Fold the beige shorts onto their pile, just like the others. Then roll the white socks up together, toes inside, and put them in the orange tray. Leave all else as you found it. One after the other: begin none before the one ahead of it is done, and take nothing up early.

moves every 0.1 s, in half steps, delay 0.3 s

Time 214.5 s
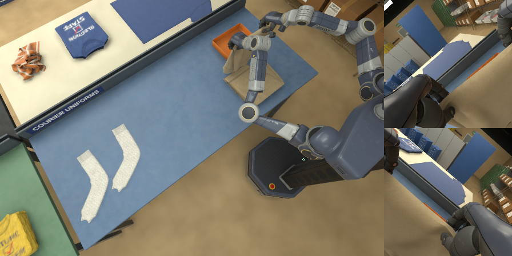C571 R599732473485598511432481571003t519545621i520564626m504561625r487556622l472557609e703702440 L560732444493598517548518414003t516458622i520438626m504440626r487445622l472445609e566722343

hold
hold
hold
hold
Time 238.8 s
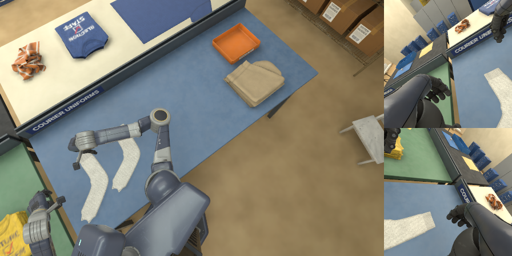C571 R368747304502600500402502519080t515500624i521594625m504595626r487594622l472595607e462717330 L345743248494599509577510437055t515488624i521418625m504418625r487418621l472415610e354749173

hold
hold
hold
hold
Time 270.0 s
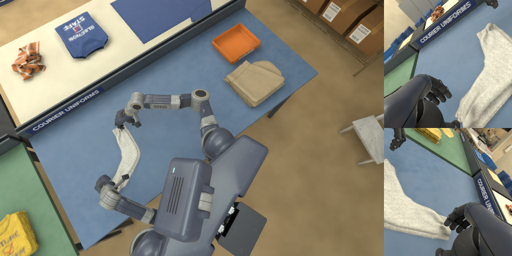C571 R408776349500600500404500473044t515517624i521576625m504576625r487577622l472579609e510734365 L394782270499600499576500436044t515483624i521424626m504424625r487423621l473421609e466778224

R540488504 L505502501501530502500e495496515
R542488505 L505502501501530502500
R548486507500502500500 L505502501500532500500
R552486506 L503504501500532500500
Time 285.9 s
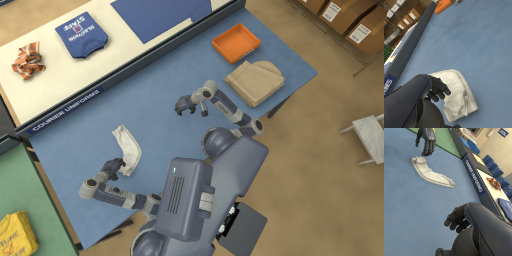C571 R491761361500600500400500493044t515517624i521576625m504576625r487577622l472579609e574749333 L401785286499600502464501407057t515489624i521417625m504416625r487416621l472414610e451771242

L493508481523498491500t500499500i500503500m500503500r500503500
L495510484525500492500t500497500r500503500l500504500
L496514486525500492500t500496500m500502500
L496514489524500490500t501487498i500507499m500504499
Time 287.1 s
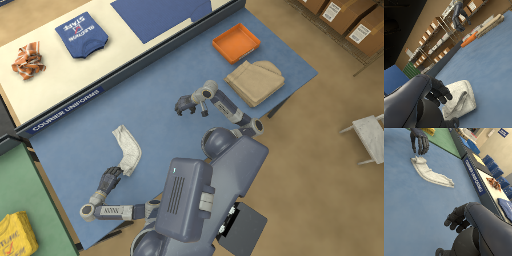C571 R491761361500600500400500493044t515517624i521576625m504576625r487577622l472579609e574749333 L399793282517585551470553421035t515478624i521428625m504428625r488427622l472425609e453774236

hold
hold
hold
hold
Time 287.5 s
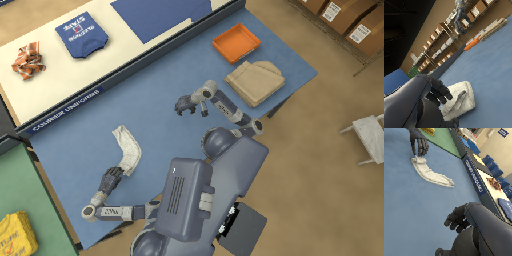C571 R491761361500600500400500493044t515517624i521576625m504576625r487577622l472579609e574749333 L399794283518583553471556423035t515478624i521428625m504428625r488427622l472425609e453774236

hold
L502500499
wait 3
L501502506507500496500
L504504514513498495500
L505504516516498495500
L506502515514500496500
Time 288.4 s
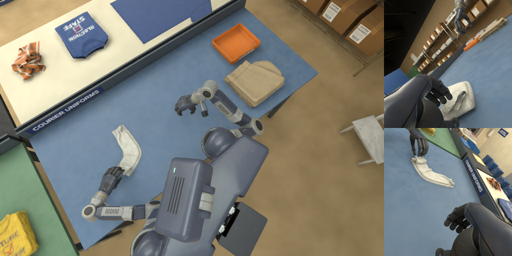C571 R491761361500600500400500493044t515517624i521576625m504576625r487577622l472579609e574749333 L399794283518582554471557423035t515478624i521428625m504428625r488427622l472425609e453774236

L506500515511500496500
L506500515511500496500
L506500515510500497500
L508500514506500499500
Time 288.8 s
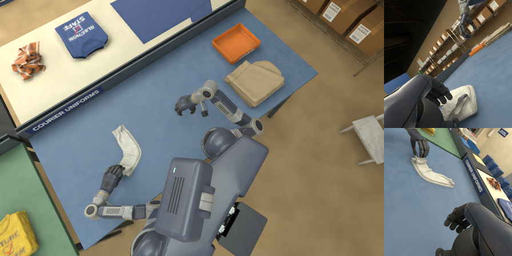C571 R491761361500600500400500493044t515517624i521576625m504576625r487577622l472579609e574749333 L401795287521575562474566429035t515479624i521428625m504428625r488427622l472425609e454774236

L507498512
L505500509t500497500i500503500m500503500r500504500l500504500
Li500502500m500501500r500506500l500506500
L501502497t501492499i500504499m500502499r500506500l500506500
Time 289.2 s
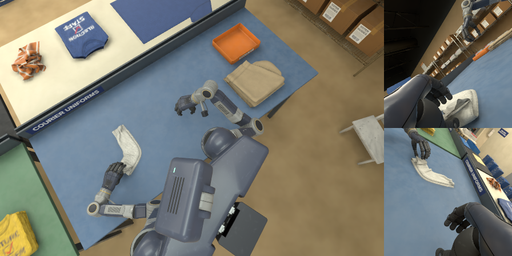C571 R491761361500600500400500493044t515517624i521576625m504576625r487577622l472579609e574749333 L402795291523571566475570433035t515479624i521428625m504428625r488427622l472425609e455774236

L500504496t500496500i500505500m500505500r500504500
L499504494r500505500l500505500
L499504494t499499501
L499504494t500494500i500504500m500505500r500505500l501505500
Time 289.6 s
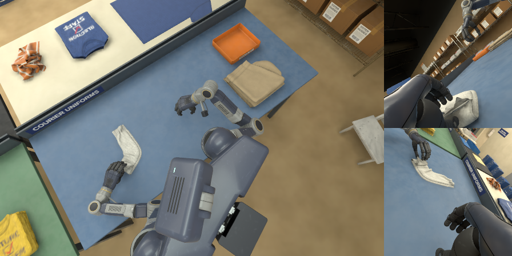C571 R491761361500600500400500493044t515517624i521576625m504576625r487577622l472579609e574749333 L402795292523571566475570433030t515475624i521431625m504430625r488433622l472431609e455774236

L500504493t500494500i500505500m500505500r500505500l501505500
L499502491t500496500i500505500m500505500r500505500l500505500
L498502492t500497500i500505500m500505500r500505500l500505500
L500502496t500497500i500505500m500505500r500505500l500505500
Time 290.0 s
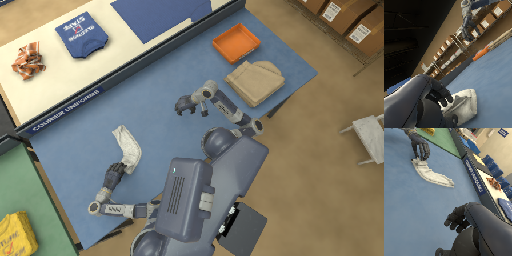C571 R491761361500600500400500493044t515517624i521576625m504576625r487577622l472579609e574749333 L402797291523571567475570433018t515470624i521436625m504437625r488438622l472436609e455774236

L501502497t500496500i500505500m500505500r500505500l500505500
Lt500496500i500505500m500505500r500505500l500505500
Lt500496500i500505500m500505500r500505500l500505500
Lt500496500i500506500m500505500r500505500l500505500
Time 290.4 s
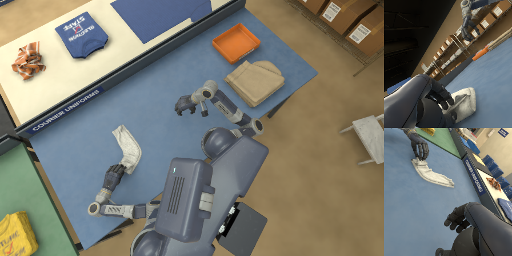C571 R491761361500600500400500493044t515517624i521576625m504576625r487577622l472579609e574749333 L402797290523571566475570433009t515466624i521442625m504442625r487444622l472442609e454774236

Lt499496500i500506499m500506500r500505500l500505500
Lt499495500i500506499m500506500
Lt500493499
Lt500493499
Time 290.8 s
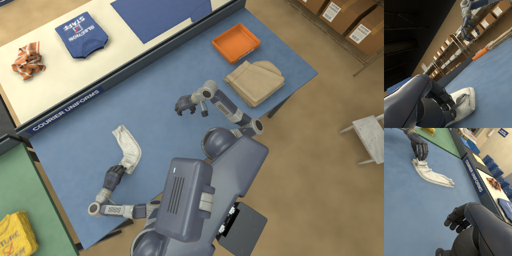C571 R491761361500600500400500493044t515517624i521576625m504576625r487577622l472579609e574749333 L402797290523571566475570433000t515462625i521448626m504448626r487451622l472449609e454774236

Lt501488496i499506497m501505497
L502496499m501503497r500499500l500499500
L505492501498500501500t501494497i499499500m500498498r500494500l499495500
L506490506494502501500t500498498i499496500m500494499r500493500l500492500
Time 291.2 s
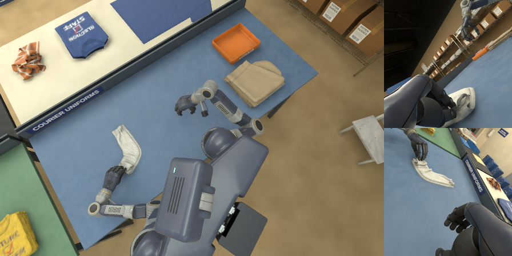C571 R491761361500600500400500493044t515517624i521576625m504576625r487577622l472579609e574749333 L402797290523571566475570433000t515462626i522450626m504451627r487453622l472452609e454774236

L505488509492502502500t500508499i500485500m500487500r500484500l500485500
L507490512490500503500t501501499i500491500m500492500r500493500l501493500
L507492517489500504500t501509500i500485499m500487501r500490500l501488500e510498508
L508494518487500505500t500508500i500489499m500490500r500491500l500491500e509498511
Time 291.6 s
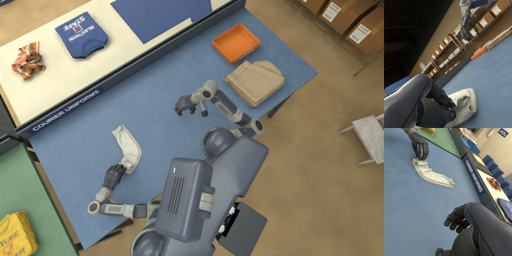C571 R491761361500600500400500493044t515517624i521576625m504576625r487577622l472579609e574749333 L402796291523573564474568431000t514463625i521450626m504448625r487448622l472446609e455774236

L508496518485500506500i500492500l500491500
L507498517487500505500t500504500
L505498513489500504500
L504500507491498505500t500496500r500505500l500505500
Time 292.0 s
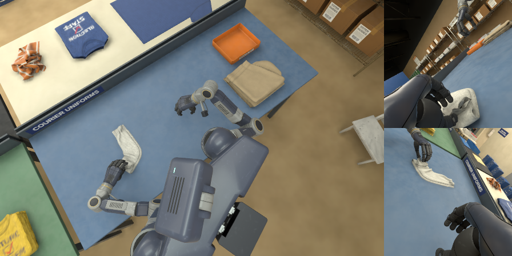C571 R491761361500600500400500493044t515517624i521576625m504576625r487577622l472579609e574749333 L404795295520580557472560425024t515472624i521433625m504434625r487434622l472432609e457774237

L503500501495500503500t501490498i500503499m500501500
L500502496t500495500i500505500m500504500r500505500l500505500
L498504492t500497500r500503500l500503500
L498504492t500499501i500508500m500506500r500505500l500505500
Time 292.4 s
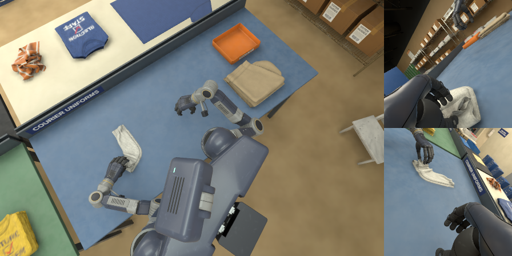C571 R491761361500600500400500493044t515517624i521576625m504576625r487577622l472579609e574749333 L405795297517585550470553420026t515473624i521432625m504432625r487434622l472432609e458774238

L499502491t500498500i500505500
L499502491t500497500i500505500m500504500r500506500l500506500
L498502492t500496500i500504500m500504500r500506500l500506500
L499502494i500505500m500504500r500506500l501506500
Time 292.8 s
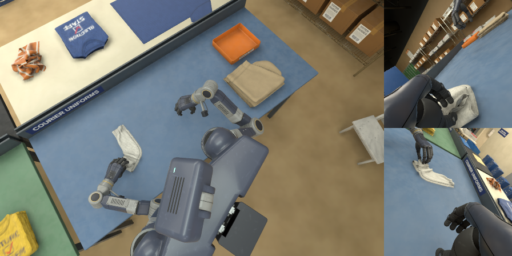C571 R491761361500600500400500493044t515517624i521576625m504576625r487577622l472579609e574749333 L404796296517585550470552420014t515468624i521439625m504437625r487439622l472437609e458774238

Lt500496500i500505500m500504500r500506500l501506500
Lt500496500i500505500m500505500r500506500l500506500
Lt499496500i500505500r500506500l500505500
Lt499496500i500506499m500505500l500504500
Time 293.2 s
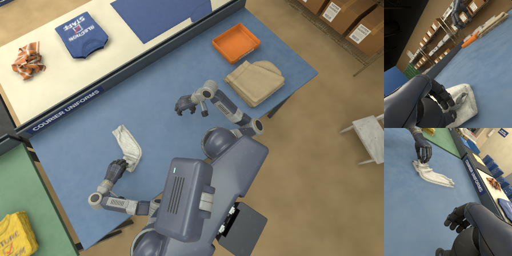C571 R491761361500600500400500493044t515517624i521576625m504576625r487577622l472579609e574749333 L404797295517585550470552420004t516463624i521445626m504443625r487447622l473445609e458774237

Lt500495500i500506498m500505500
Lt500493499i500506498m500505500
Lm500506500
Lt501492498i499504499m500502499
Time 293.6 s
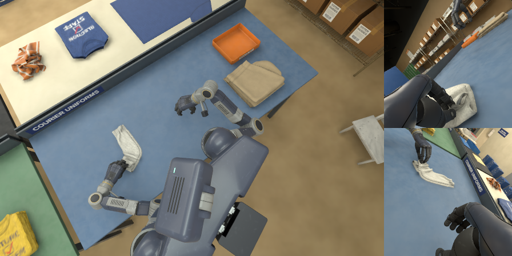C571 R491761361500600500400500493044t515517624i521576625m504576625r487577622l472579609e574749333 L404797295517585550470552420000t515462625i521448626m504447625r487453622l472450610e458774237

Lt501484495i498509497m501504498
Lt502476491i498513495m501505496
Lt502475490i499514494m501506496
hold
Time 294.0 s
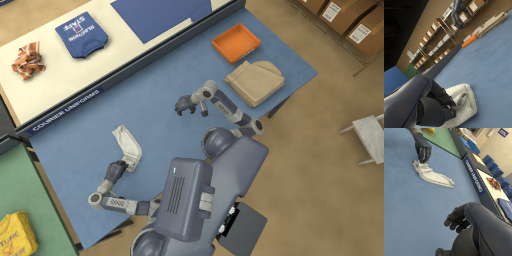C571 R491761361500600500400500493044t515517624i521576625m504576625r487577622l472579609e574749333 L404797295517585550470552420000t515461626i521448626m504449626r487453622l472451610e458774237

L501498502t502480492i498511496m500505497r500498500l500498500
L502496503t501488496i497506498m500503498r500497500l500497500
L503494505498500501500t500504499i499491501m500493500r500488500l499489501
L504492507495500503500t501508499i500491500m500491500r500490500l499487500
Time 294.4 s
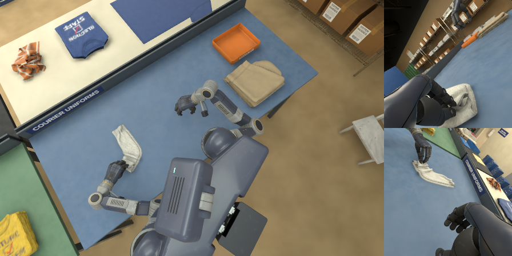C571 R491761361500600500400500493044t515517624i521576625m504576625r487577622l472579609e574749333 L404797295517585550470552420000t515459625i524449626m504448626r487453622l472451609e458774237

L505494509489500504500t501507499i500491499m500491500r500490500l500490500
L504496507484500505500t500514500i499487499m500487500r501491499l500489499
L503498505479500508500i500489499r500491500l501492500
L502502503476498510500m500493500r500491500l501492500
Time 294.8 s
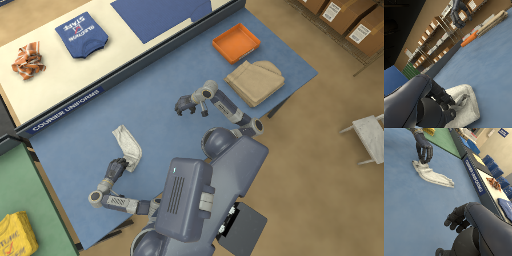C571 R491761361500600500400500493044t515517624i521576625m504576625r487577622l472579609e574749333 L405795297516587547469550419006t515464624i521443627m504442626r487443622l472440610e458774238

L502504503474500511500
L504502502474500511500t500501500
L504502502473500509500
L502502503473500509500
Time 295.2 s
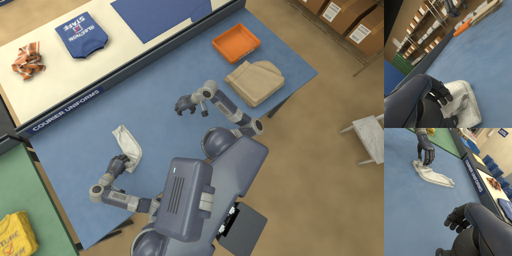C571 R491761361500600500400500493044t515517624i521576625m504576625r487577622l472579609e574749333 L405796298509595529466531411029t515475624i521431625m504431625r487431622l473429610e458773239

L502504503476500510500
L504504502477500509500
L503502501483500507500
L502500499490500503500
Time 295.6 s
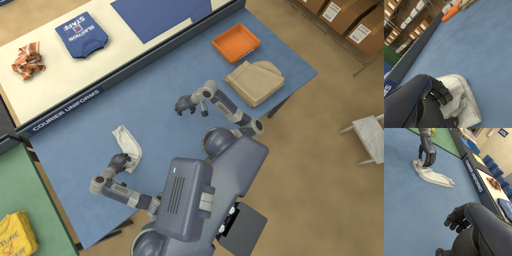C571 R491761361500600500400500493044t515517624i521576625m504576625r487577622l472579609e574749333 L405797298503599512465512407029t515475624i521431625m504431625r487430622l473429610e457773241

hold
L501500497498500501500
Lt500498500i500502500m500502500r500502500l500501500
Lt500497500m500501500r500506500l500506500
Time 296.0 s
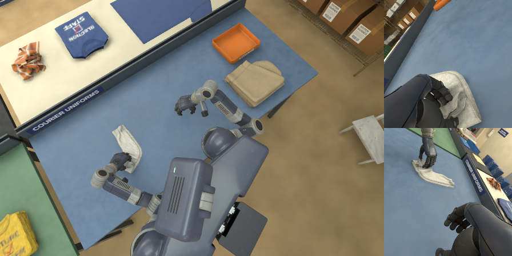C571 R491761361500600500400500493044t515517624i521576625m504576625r487577622l472579609e574749333 L405798299499600501465500406029t515475624i521431625m504431625r487430622l473429610e457772242

Lt500499500i500501500m500501500r500503500l500503500
L500500500t500497500i500502500m500501500r500505500l500506500
Lt501490498i500506499m500504499
Lt500499500i500501500m500501500r500501500l500501500
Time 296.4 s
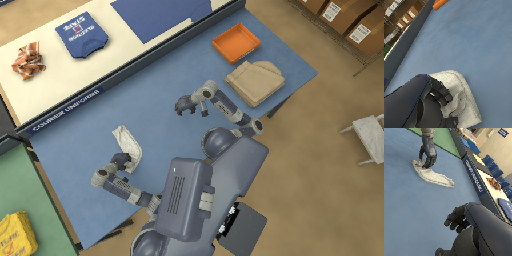C571 R491761361500600500400500493044t515517624i521576625m504576625r487577622l472579609e574749333 L405798299498600500465500406026t515474624i521432625m504432625r487434622l473432610e457772242

L501498497t500493498i500504499m500503499r500503500l500502500
Lt499500501i500502500m500504500r500501500l500500499
Lt500497500i500502500m500501500r500503500l500502500
Lt500504501i500498501r500499500l500499500
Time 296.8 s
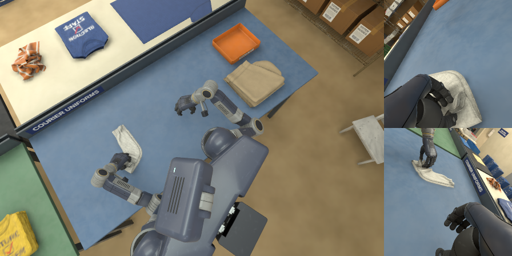C571 R491761361500600500400500493044t515517624i521576625m504576625r487577622l472579609e574749333 L405798299498600500465500406019t515469624i521435625m504434625r487437622l473435610e457772243

Lt500499500i499500500m501500500r500503500l500503500
L502500499t501493498i500504499m500503499
Lt500496500i500505500m500504500
Lm500504501
Lt499503501i500500501m500501501r500501500l500501500
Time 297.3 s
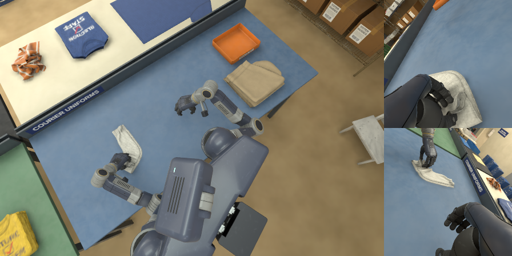C571 R491761361500600500400500493044t515517624i521576625m504576625r487577622l472579609e574749333 L405798299498600500465500406014t515467624i521437625m504437625r487440622l472438609e457772243

Lt500494499i500503499m500501500r500503500l500503500
Lt500501500i500501500r500501500l500502500
Lt500495499i500503499m500502499r500504500l500504500
Lt500498501i500503500m500505500r500505500l500505500
L502498499t500498501i500504500r500505500l500505500
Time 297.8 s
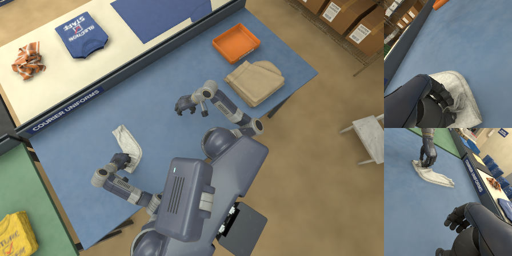C571 R491761361500600500400500493044t515517624i521576625m504576625r487577622l472579609e574749333 L405798299498600500465500406007t515463624i521441625m504440625r487443622l472441609e457772243

Lt500498501m500504501r500506500l500505500
Lt500495500i500504500m500505500r500506500l500505500
Lt500494500i500505500m500506500l500505500
Lt500493499i500506499m500506499
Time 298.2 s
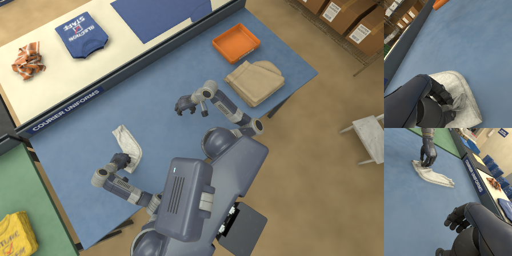C571 R491761361500600500400500493044t515517624i521576625m504576625r487577622l472579609e574749333 L405798299498600500465500406003t515462625i521444625m504444625r487448622l472446609e457772243

Lt500495499i500507499m500507499
Li500507498m500504498
Lt501487495i499507497m501505497
Lt502478492i498511495m501506496
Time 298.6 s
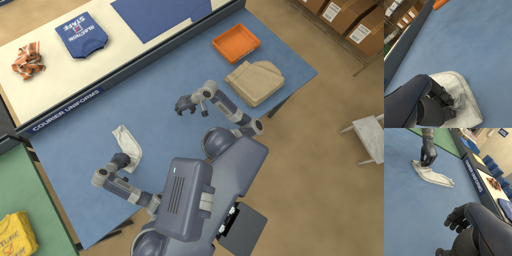C571 R491761361500600500400500493044t515517624i521576625m504576625r487577622l472579609e574749333 L406798299498600500465500406000t515461626i521446626m504448627r487453622l472451609e457772243

Lt502473490i498513495m501508496
hold
hold
hold
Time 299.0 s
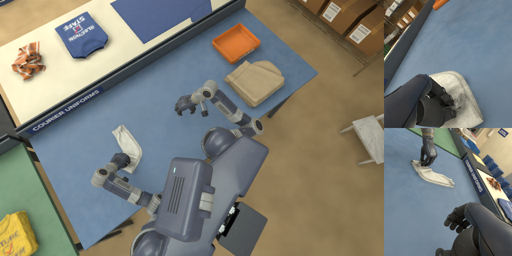C571 R491761361500600500400500493044t515517624i521576625m504576625r487577622l472579609e574749333 L406798299498600500465500406000t515461625i521446626m504449626r487453622l472451609e457772243

hold
L498490492503500498500
L496480486508500498500
L494474482510500497500e499496505
L493474481510500497500
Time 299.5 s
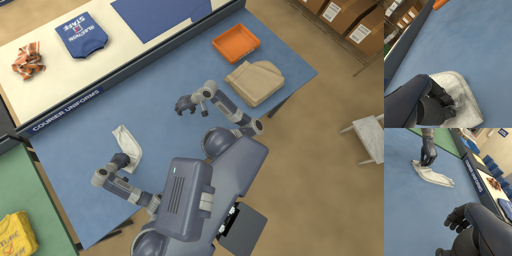C571 R491761361500600500400500493044t515517624i521576625m504576625r487577622l472579609e574749333 L406798299498600501465500406000t515460626i521446627m504449626r487453622l472451609e457772243

L492474479508500498500
L492478475506500499500
L491482473
L492488470502502499500
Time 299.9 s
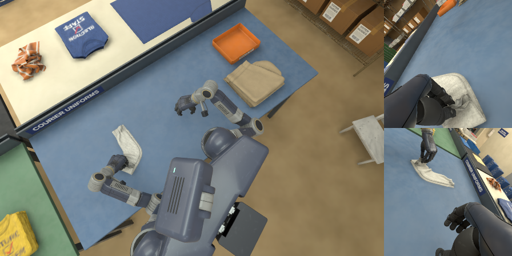C571 R491761361500600500400500493044t515517624i521576625m504576625r487577622l472579609e574749333 L404792296501600507465507407000t515460626i521446627m504449626r487453622l472451609e456771243

L489490465
L487494461
L486496460496500500500
L486496457494500501500
